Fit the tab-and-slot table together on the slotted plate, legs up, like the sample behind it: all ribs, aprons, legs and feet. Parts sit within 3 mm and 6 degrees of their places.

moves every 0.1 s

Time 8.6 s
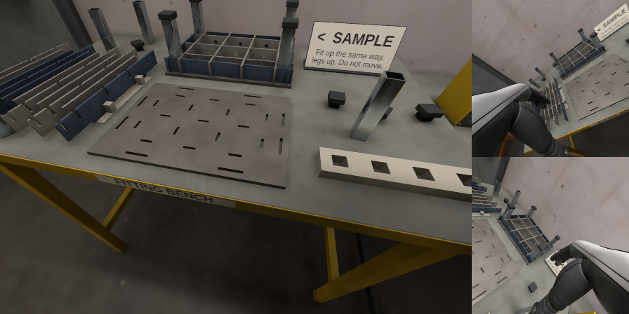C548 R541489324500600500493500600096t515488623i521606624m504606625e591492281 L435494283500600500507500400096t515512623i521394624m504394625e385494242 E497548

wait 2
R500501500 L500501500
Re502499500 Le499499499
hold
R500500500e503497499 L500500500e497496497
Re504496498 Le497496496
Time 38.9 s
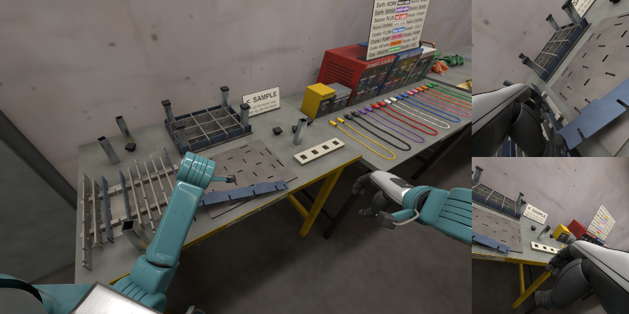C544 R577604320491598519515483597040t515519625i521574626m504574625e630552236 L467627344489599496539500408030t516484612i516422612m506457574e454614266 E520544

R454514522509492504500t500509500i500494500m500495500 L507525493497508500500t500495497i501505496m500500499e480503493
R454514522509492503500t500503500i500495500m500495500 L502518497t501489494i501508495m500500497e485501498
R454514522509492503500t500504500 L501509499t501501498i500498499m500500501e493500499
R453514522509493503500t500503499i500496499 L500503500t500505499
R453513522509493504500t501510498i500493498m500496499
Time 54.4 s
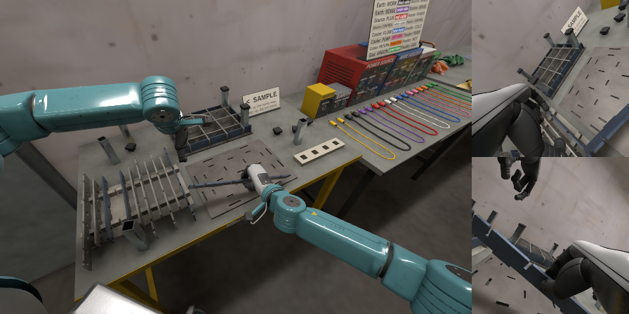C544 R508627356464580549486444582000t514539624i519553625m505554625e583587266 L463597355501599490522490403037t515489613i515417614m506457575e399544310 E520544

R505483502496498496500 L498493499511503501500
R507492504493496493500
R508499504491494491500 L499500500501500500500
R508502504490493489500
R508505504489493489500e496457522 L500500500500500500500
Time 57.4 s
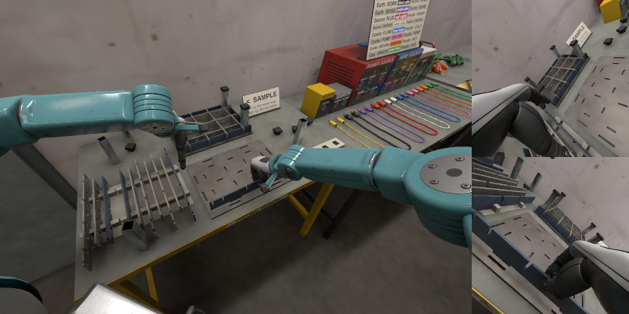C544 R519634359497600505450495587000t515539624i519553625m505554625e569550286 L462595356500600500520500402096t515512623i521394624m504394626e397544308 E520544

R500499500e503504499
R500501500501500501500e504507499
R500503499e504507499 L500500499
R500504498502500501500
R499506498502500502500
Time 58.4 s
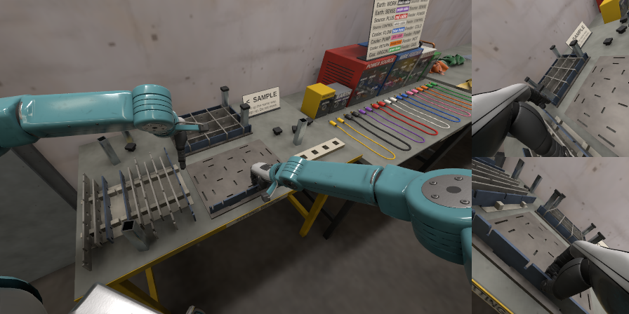C544 R519640358493599508450490586000t515539624i519553625m505554625e572557285 L462595356500600500520500402096t515512623i521394624m504394626e397544308 E520544

R500501500501500500500
hold
hold
hold
R499499500
R499500500t504520492i501485493e500505500
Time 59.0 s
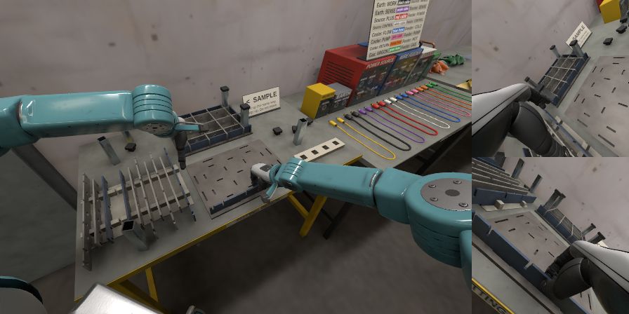C544 R519641358494599509450489586000t515539624i519553625m505554625e572559284 L462595356500600500520500402096t515512623i521394624m504394626e397544308 E520544

R500501500e501508499
R500503500t503515494i500489495m500495497e500507498
Rt500506498i497496498m500498499e499504499
Rt498500500i497501500m500501500
Rt499499500i499502500m500502500
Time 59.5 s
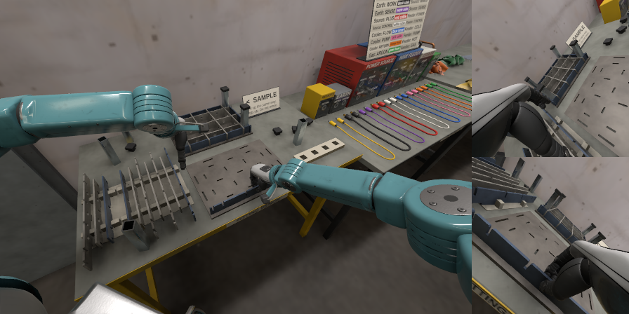C544 R519642359493599509450489586002t515537624i520554625m505554625e572561284 L462596356500600500520500402096t515512623i521394624m504394626e397545309 E520544

Rt500499500i499502500m500502500
Rt500498499i499502500m500503500
Rt500496499i499506500m500505500
Rt500496500i501505500
Rt500498501
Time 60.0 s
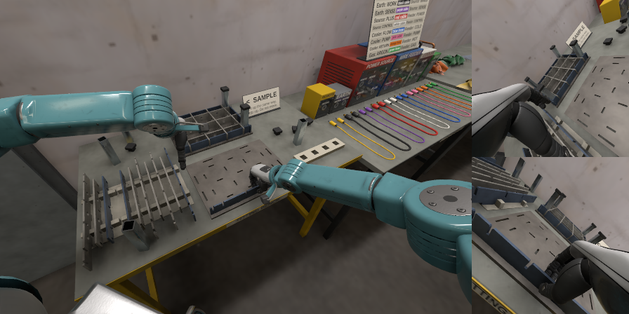C544 R519642359493599509450489586012t514533624i520560625m505560625e572562283 L462596356500600500520500402096t515512623i521394624m504394626e397545308 E520544

hold
Ri501501500
Rt501500500
R500499500
R500494500e505499500
R503486499e512497499 Le499497500
R511477494499499500500e525488497
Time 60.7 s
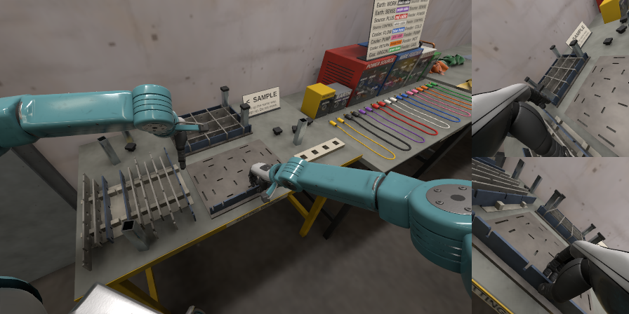C544 R519639358494599509450489586013t515533624i521561625m505560625e575561283 L462595356500600500520500402096t515512623i521394624m504394626e397544308 E520544

R521471488e535478495 L500499500
R532473480499498499500
R541477475499497499500
R545481472498497499500
R546481472498497499500
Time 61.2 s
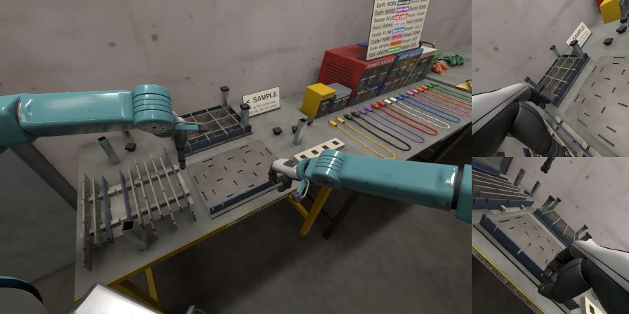C544 R536626349495600508447491584013t515533624i521561625m505560625e597550277 L462595356500600500520500402096t515512623i521394624m504394626e397544308 E520544

R546482472498497499500e541474473
R546481472498497499500e536473473
R546481471498497499500e535475468
R546482471498497499500e532479466
R546482472498497499500
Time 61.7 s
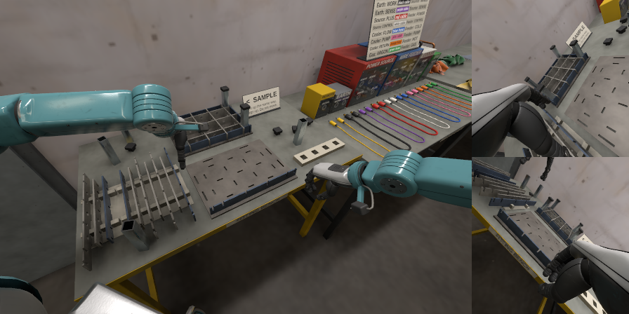C544 R560616334496600506443493582013t515533624i521561625m505560625e616538262 L462595356500600500520500402096t515512623i521394624m504394626e397544308 E520544

R545482472498497499500
R546481472498497499500
R546481472498497499500
R546481473498497499500
R546482473498497499500e515500460
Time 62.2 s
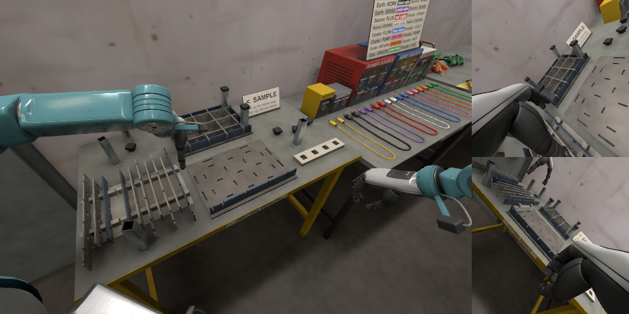C544 R584606321498600504438496579013t515533624i521561625m505560625e629536240 L462595356500600500520500402096t515512623i521394624m504394626e397544308 E520544

R546482472498497499500e512498460
R546481472498497499500
R543482475498498499500
R538485478498498499500
R527490484
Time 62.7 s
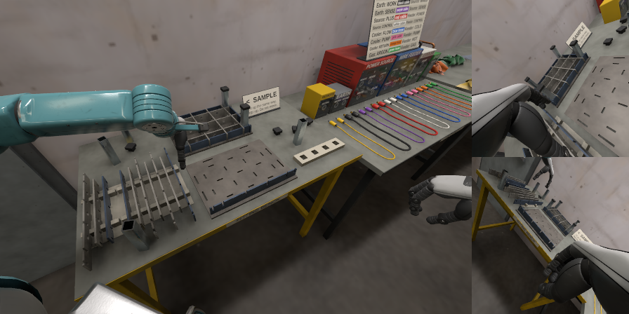C544 R606597307500600501435499576013t515533624i521561625m505560625e634536221 L462595356500600500520500402096t515512623i521394624m504394626e397544309 E520544

R517494490499499500500
R508497495
hold
hold
hold
B500499496
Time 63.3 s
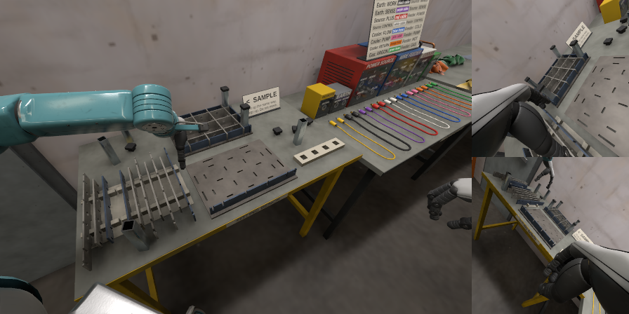C544 R611595305499600501434499575013t515533624i521561625m505560625e635536218 L462595356500600500520500402096t515512623i521394624m504394626e397544308 E520544

B499498484
B497496469
B495493454
B494491442
B494490434
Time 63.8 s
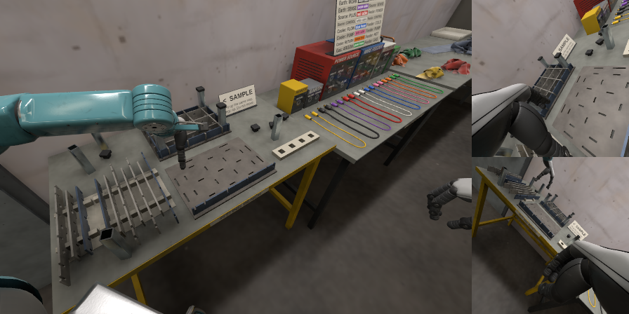C544 R611595305500600500434499575013t515533624i521561625m505560625e635536218 L462595356500600500520500402096t515512623i521394624m504394626e397544308 E520544

B493490432
B493490433
B494491439
R500500500 B495493449
B496495463
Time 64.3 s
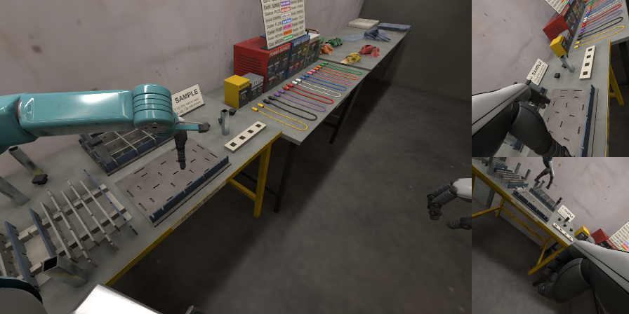C544 R611595305499600501434499575013t515533624i521561625m505560625e634536218 L462595356500600500520500402096t515512623i521394624m504394626e396544309 E520544

B498497478
hold
hold
hold
hold
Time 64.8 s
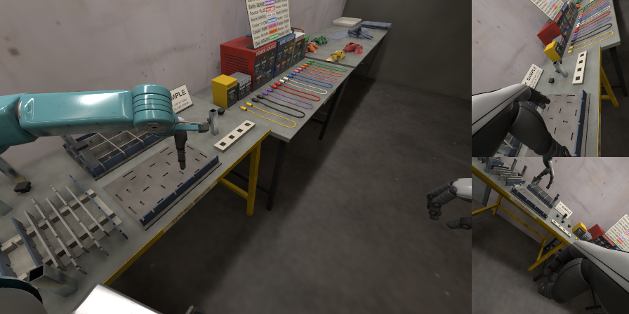C544 R611595305499600500434499575013t515533624i521561625m505560625e635536218 L462595356500600500520500402096t515512623i521394624m504394626e397544308 E520544

hold
hold
hold
hold
E513500
E540500
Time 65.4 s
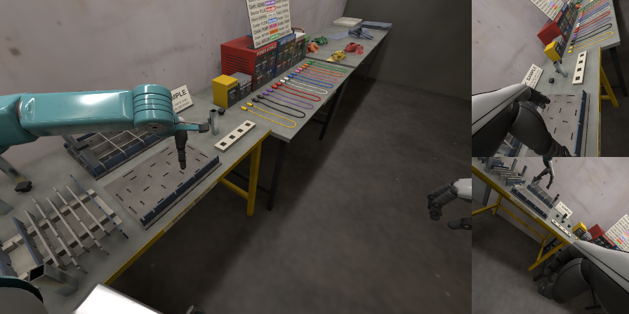C544 R612595303500600500435499576013t515533624i521561625m505560625e634536217 L463595356500600500519500402096t515512623i521394624m504394626e398544310 E520544

E575500
E604500
E618500
E615500
E594500
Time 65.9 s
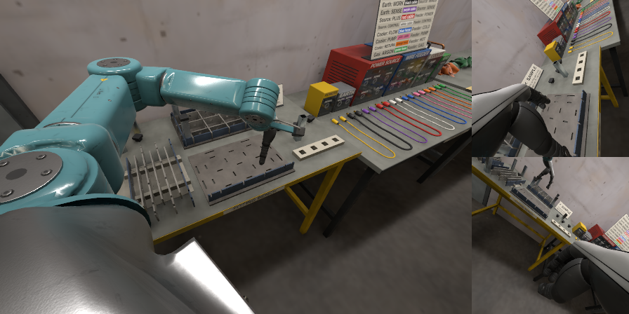C544 R633595248500600501474499597013t515533624i521561625m505560625e615536160 L522595360500600500474500403096t515512623i521394624m504394626e442544347 E546544

E560500
hold
hold
hold
hold
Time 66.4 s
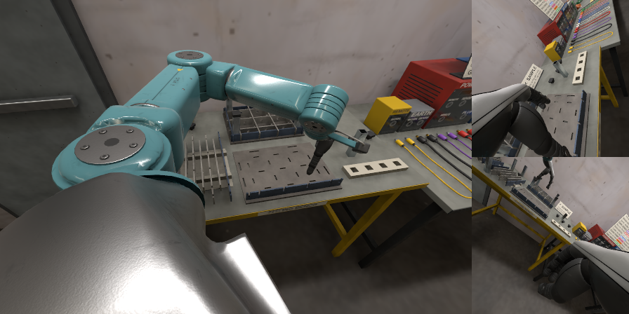C544 R633595213500600501501499600013t515533624i521561625m505560625e592536133 L556595350500600500449500414096t515512623i521394624m504394626e476544359 E562544

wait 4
L501500499500501500500
L502500498499502501500
L502499498499503501500e500504500
L503499497498504502500e500509500
L503499496498505502500
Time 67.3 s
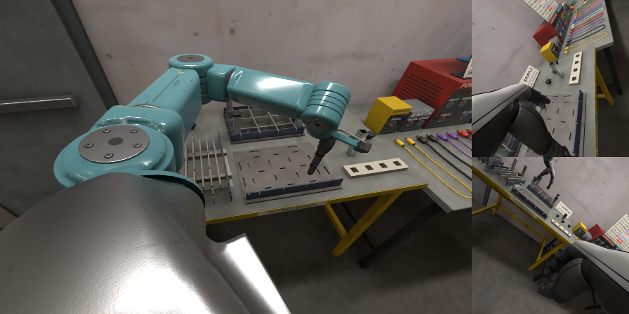C544 R633595213500600501501499600013t515533624i521561625m505560625e592536133 L557595349498600498445498416096t515512623i521394624m504394626e476545359 E562544

L504499496498506502500e502509499
L504498496497507502500e501511499
L504499496496508502500e502513498
L504498496496509502500e500514498
L503498496495510502500e499514498
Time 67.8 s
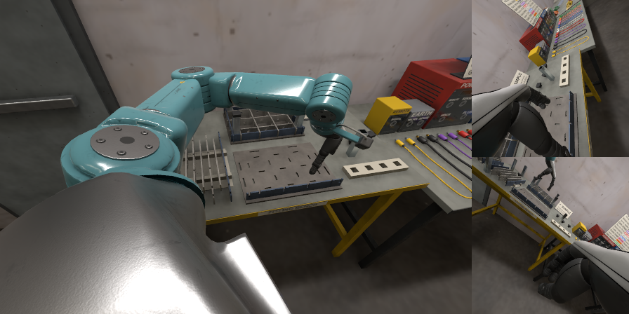C544 R633595213500600501501499600013t515533624i521561625m505560625e592536133 L559594347494600493435491425096t515512623i521394624m504394626e477551358 E562544

L502498497495510502500e500517497
L501498499495511502500e498518497
L499499501494511501500e496519496
L497499503494511500500e494520495
L495499505494512500500e494522494
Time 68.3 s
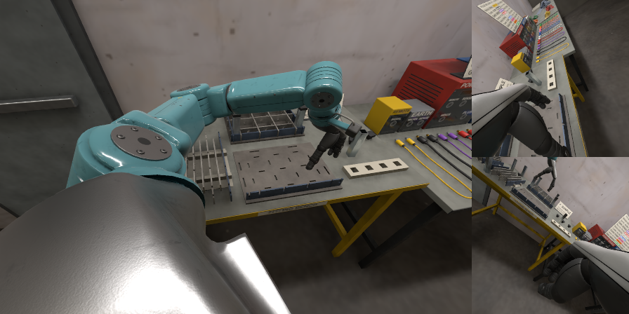C544 R633595213500600501501499600013t515533624i521561625m505560625e592536133 L558593347489598484421482442096t515512623i521394624m504394626e476560356 E562544

L493499508494512499500e492521494
L490501511494511498500e489521493
L487501514494510497500e487521492
L484502517494510497500e486520491
L480503519495510496500e484520490
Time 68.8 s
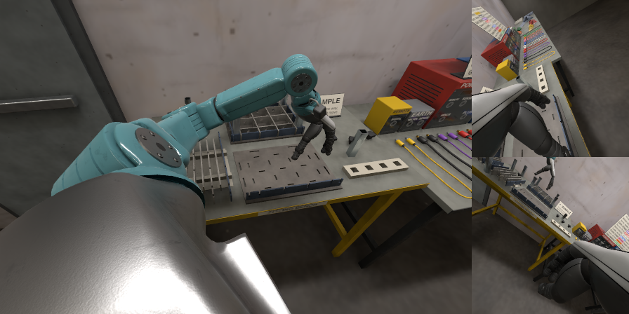C544 R633595213500600501501499600013t515533624i521561625m505560625e592536133 L552594353490596475410480461096t515512623i521394624m504394626e470571352 E562544

L477505522496509495500e481519489
L472506524497507494500e479518488
L469506525498507494500e478516488
L465506526499506494500e477514487
L462506527500505494500e476512487
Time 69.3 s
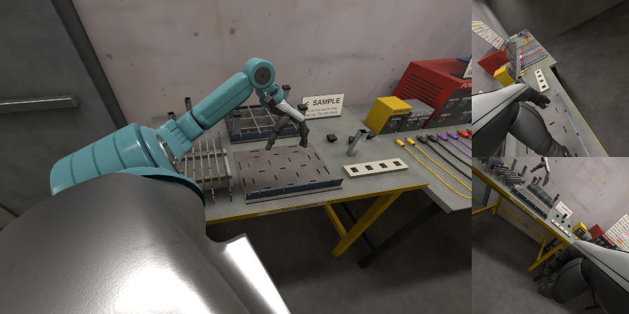C544 R633595213500600501501499600013t515533624i521561625m505560625e592536133 L536597365498596472404490474096t515512623i521394624m504394626e459580346 E562544

L458507527502504494500e475510486
L455506526503503494500e475508486
L453505525504502494500e474506486
L453504523505502495500e475503487
L452502522506501496500e476501487
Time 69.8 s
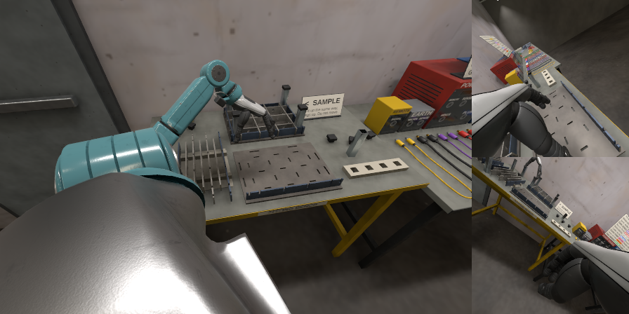C544 R633595213500600501501499600013t515533624i521561625m505560625e592536133 L512599378507597478402502478096t515512623i521394624m504394626e445585338 E562544

L452500520507501496500e477499487
L454500517507501497500e477498488
L456498515507500498500e479497489
L458496513508500498500e481496489
L461495511508500499500e482495490
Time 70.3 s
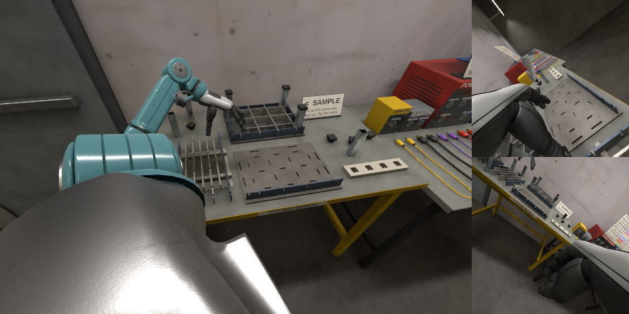C544 R633595213500600501501499600013t515533624i521561625m505560625e592536133 L489598387513599491403511480096t515512623i521394624m504394626e434584331 E562544

L465495509507500500500e484495491
L470495507506500500500e487495493
L474495506505500500500e489495493
L479496504504500500500e491496494
L484496503504500500500e493497496
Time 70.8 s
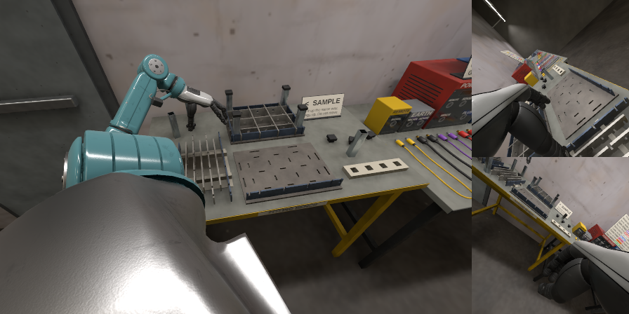C544 R633596213500600501501499600013t515533624i521561625m505560625e592536133 L475596390514599501403514481096t515512623i521394624m504394626e428582327 E562544

L489497502e495498497
hold
hold
L500500500
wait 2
L500504500t500491502i500504502m500504500
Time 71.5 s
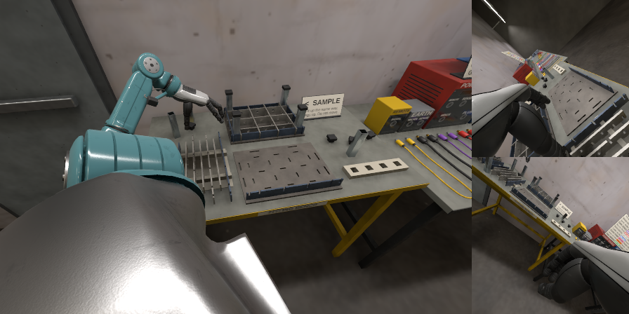C544 R633595213500600501501499600013t515533624i521561625m505560625e592536133 L473595390514599502403514481096t515512623i521394624m504394626e426581326 E562544

L500510500t500486502i500510502m500510500
L500524500t500485501i500512501m500511500
L500538501501499500500t500489500i500512500m500511500
L500549501t500491500i500510500m500512500
L500553500t500490500i500510500m500512500
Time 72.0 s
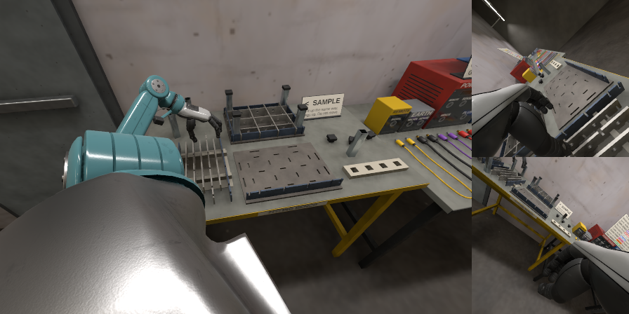C544 R633595213500600501501499600013t515533624i521561625m505560625e592536133 L473613391514599503403514480065t515492625i521412626m504412626e428587322 E562544

L500551500t500489500i500511500m500512500
L500545500t500491500i500510500m500512500
L500533500t500491500i500511500m500512500
L500521500t500491500i500512500m500513500
L500510500t500490500i500513500m500513500
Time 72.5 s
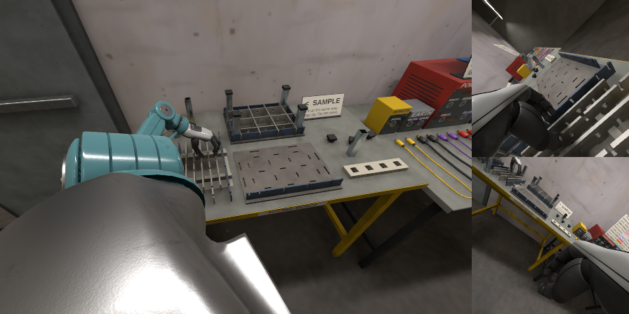C544 R633595213500600501501499600013t515533624i521561625m505560625e592536133 L473631390514599503403514480031t515478625i521430626m504431626e431592318 E562544

Lt500489500m500506500
Lt500495499i500507499m500506499
Lt500495499
Lt500497499i500504499m500502499
L499501499t500499500i500501500m500501500
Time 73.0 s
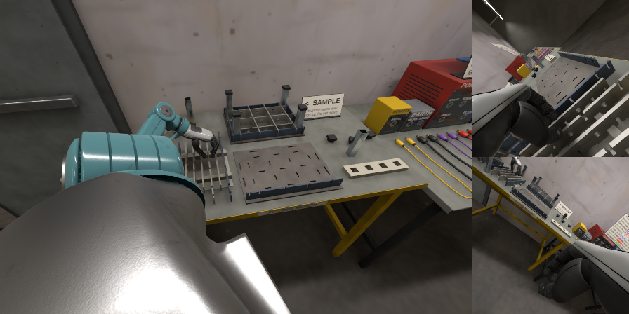C544 R633595213500600501501499600013t515533624i521561625m505560625e592536133 L473631390514599503403514480014t515468624i521440625m504439625e431593318 E562544

L499504499t500498499i500501500m500501500
L500509499t501489497i500506498m500504499
L500515499t500499500i500501500m499500500
L500517499500501500500t500494499i500504499m500502500
L500515499t499504502i500496501m500498501
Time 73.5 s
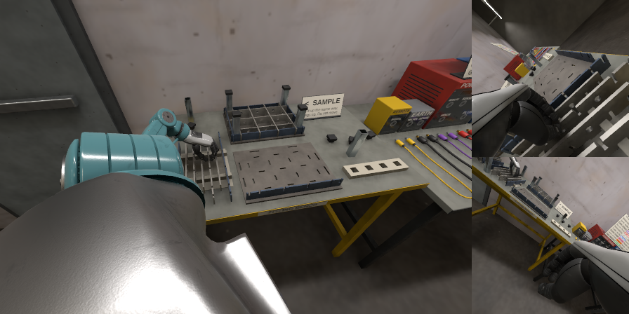C544 R633595213500600501501499600013t515533624i521561625m505560625e592536133 L472637390514599503403514481005t516463623i521443624m504441625e432594318 E562544

L500511500i500497501
L500506500
L500503500
Lt500501500
Lt500497500i500503500m500502500
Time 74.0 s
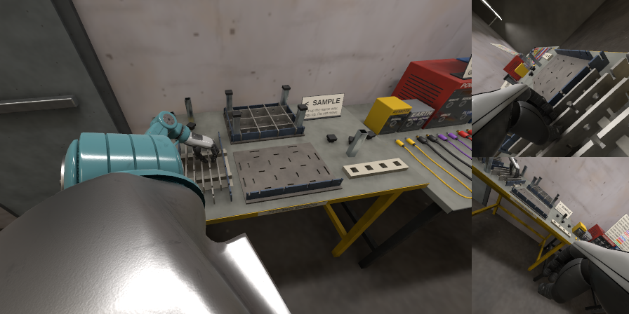C544 R633595213500600501501499600013t515533624i521561625m505560625e592536133 L473639390514599504403515481011t515466624i521440625m504440625e433594318 E562544

Lt500494500i500505500m500504500
Li500505500
Lt500495500i500505500m500504501
Lt500501500i500506500m500504501
Lt500497499i500502499m500500499
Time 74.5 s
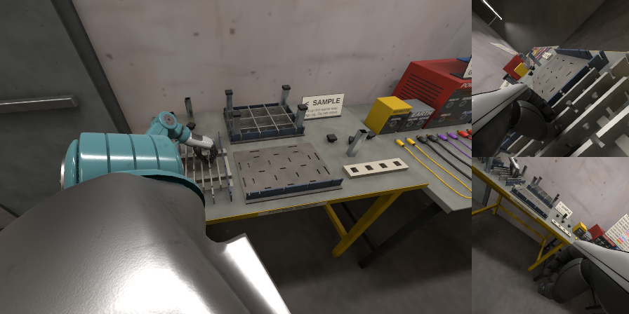C544 R633595213500600501501499600013t515533624i521561625m505560625e592536133 L473640390514599503403514481002t515463625i521446626m504445626e433595317 E562544

Lt501488496i500506497m500501498
Lt502479492i499510495m500503497
L500500500t503476490i499514493m500506497
hold
hold
L500495500
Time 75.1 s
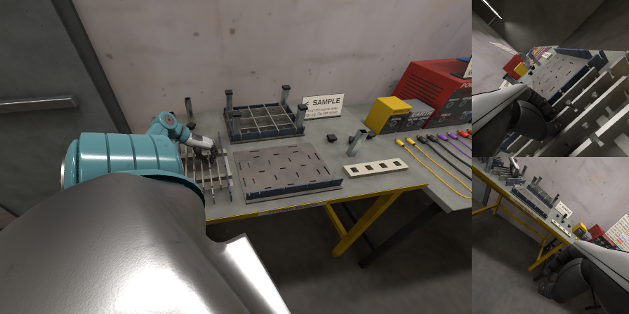C544 R633595213500600501501499600013t515533624i521561625m505560625e592536133 L472640390514599503403514481000t515460624i522446625m504445625e433595317 E562544

L500490500
L501480500500500500500
L501471500
L503461499500499500500
L507460498500497500500
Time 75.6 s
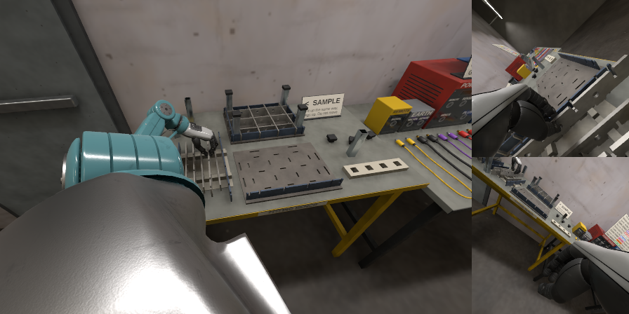C544 R633595213500600501501499600013t515533624i521561625m505560625e592536132 L473627390513599503403514480000t515460624i522446625m504444625e430592318 E562544

L517474495500491500500
L526490492500484500500
L532498489500481500500
L535497489500480499500
L535498489500480499500
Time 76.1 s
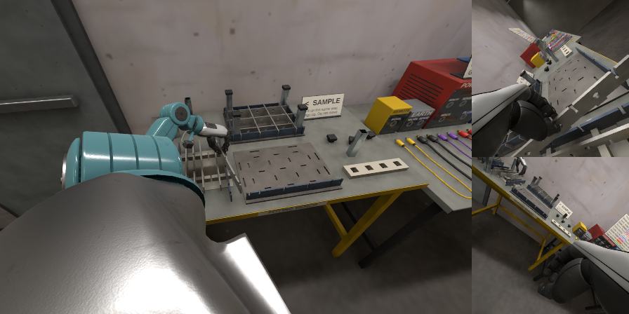C544 R633595213500600501501499600013t515533624i521561625m505560625e592536132 L488623386511599507413513452000t515460624i522446625m504444625e432597312 E562544

L535498490500480499500
L535498489500480499500
L536498489500480499500
L535498489500480500500
L535498490500480500500t504478491m501508496
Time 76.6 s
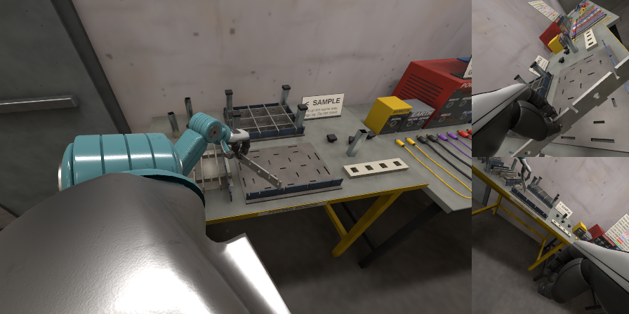C544 R633595213500600501501499600013t515533624i521561625m505560625e592536132 L506623381508599510436513425000t515460624i522446625m504444625e443605307 E562544

L535498490500480500500
L535498489500480500500e544516492
L535498489500480500500
L535498490500481500500
L535498490500481500500e543506496
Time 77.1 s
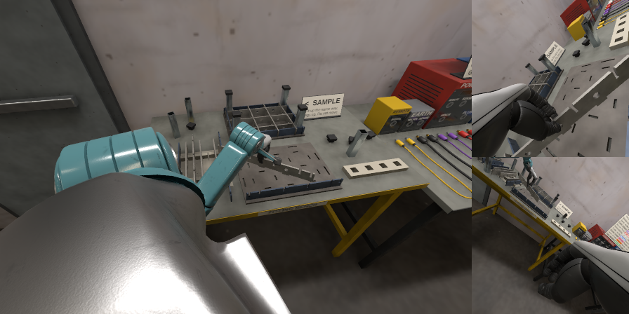C544 R633596213500600501501499600013t515533624i521561625m505560625e592536133 L524623376504599512466513407000t515460624i522446625m504444625e465613304 E562544

L535498490500480500500e536501503
L535498490501480500500e531497510
L535498490501480500500e533495510
L535498490500480500500e536493511
L534498490500481500500e539492507
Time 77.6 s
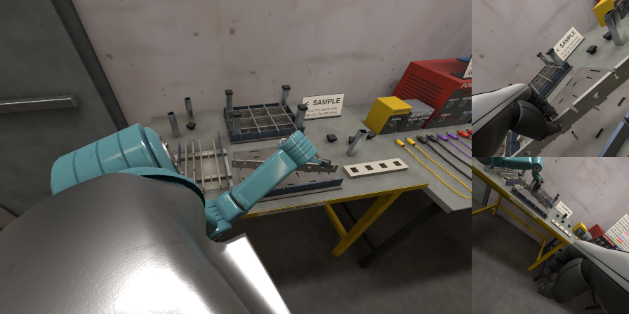C544 R633596213500600501501499600013t515533624i521561625m505560625e592536133 L543623371499599514502514401000t515460624i522446625m504444625e484611307 E562544

L527500492500482500500e536492501
L521504493500485500500
L514511495500491500500
L510518496
L505521498
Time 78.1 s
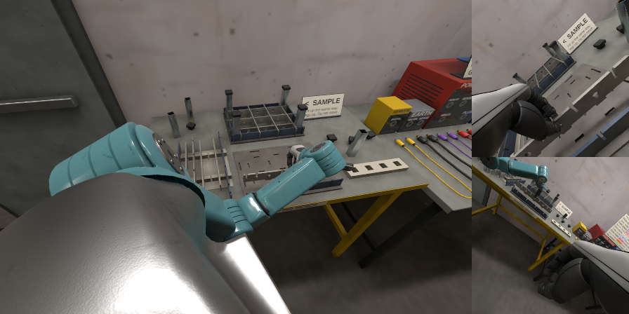C544 R633596213500600501501499600013t515533624i521561625m505560625e592536132 L551629368496599513519514403000t516460624i522446625m504445625e496609306 E562544

L502520499
L500516500e494502500
L500511500e493501504
L500505500
hold
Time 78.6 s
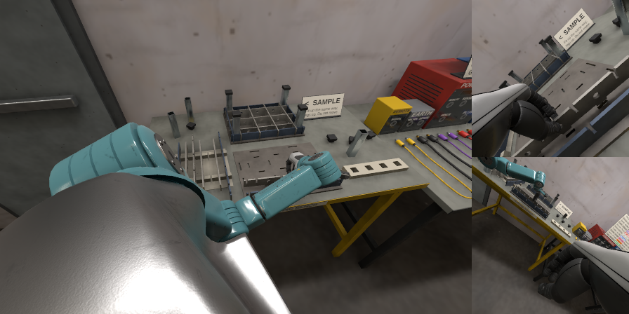C544 R633595213500600501501499600013t515533624i521561625m505560625e592536132 L552636368497599513519514403000t515460624i522446625m504444625e494609306 E562544

hold
hold
hold
hold
Le497499506
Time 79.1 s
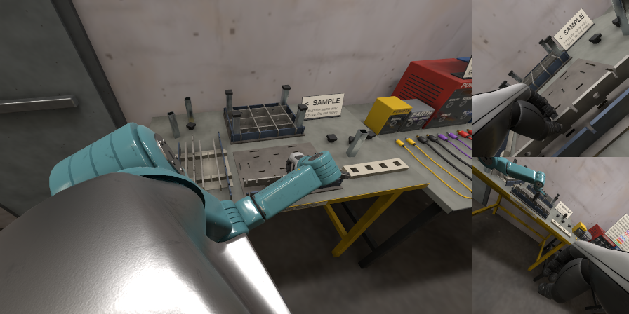C544 R633595213500600501501499600013t515533624i521561625m505560625e592536132 L552636368497599513519514403000t516460624i522446625m504444625e494609306 E562544

L500499500499499500500
Le499497509
L500500500498498500500
L500501500498498501500
L500501500497498501500
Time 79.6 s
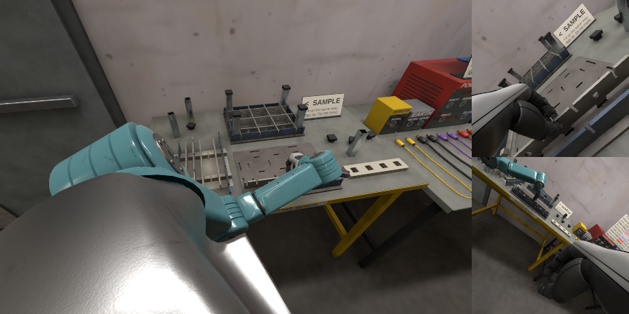C544 R633595213500600501501499600013t515533624i521561625m505560625e592536132 L552637368496599510521511403000t516460624i522446625m504444625e494608309 E562544

L500500500497498501500
L500500501
L500500500498499501500
L500501500
L500501500
